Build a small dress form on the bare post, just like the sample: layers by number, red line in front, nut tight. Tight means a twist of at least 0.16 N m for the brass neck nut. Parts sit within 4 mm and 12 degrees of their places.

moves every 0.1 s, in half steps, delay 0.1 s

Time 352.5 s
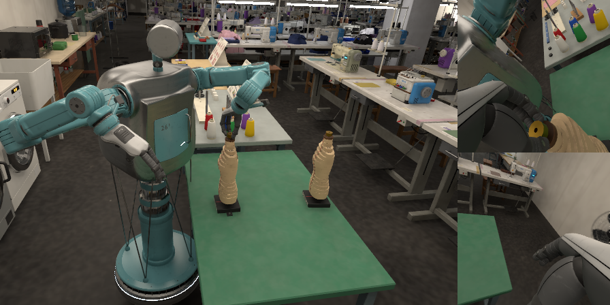C528 R449614437517595525583500444096t515489623i521603625m504604625e358602456 L507634542500600500557500418019t514470624i524436625m507434625e534584587

hold
hold
hold
L500500502500498500500t501488497i499505499m500504499
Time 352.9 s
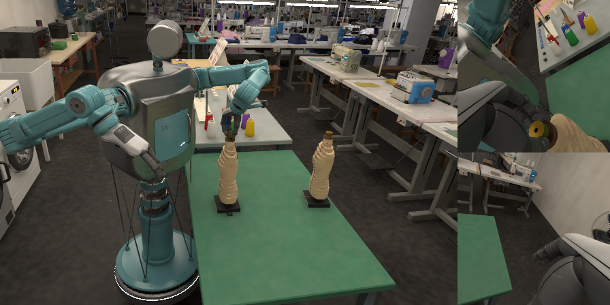C528 R449614437517595525583500444096t515489623i521603625m504604625e358602456 L507634542500600500554500416019t515470624i524436625m507435625e533583587

Lt500497499i500502499m500501499
L500500502500494500500t500501500i500499500m500499500
L500502502500490500500t500501500i500498500m500499500
L500500502500478500500t500501500i500498500m500498500
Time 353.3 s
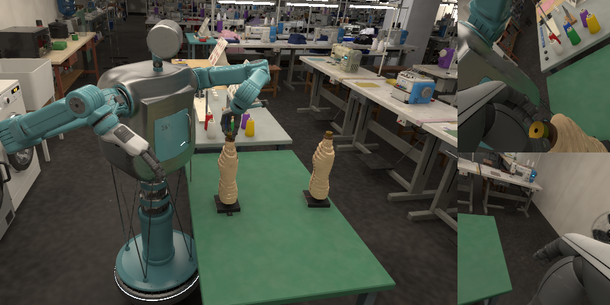C528 R449614437517595525583500444096t515489623i521603625m504604625e358602456 L507634543500600500558500419023t514472625i524435625m507433625e534583588

L500500500500464500500t500502500i500497500m500497500
L500500500500444500500t501507500i500494500m500494500
L500500500500426500500t501508499i500494500e518494551
L500500502500408500500t501505499
